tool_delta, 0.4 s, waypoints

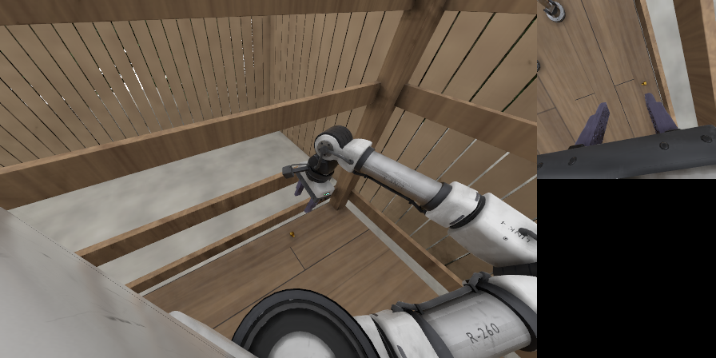R 109 447 348, -16 99 5, -38 -11 92, 55. Base. Camera 1005, 0 71 70, 100 0 0

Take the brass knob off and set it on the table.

R462493622480515546500 B500500500
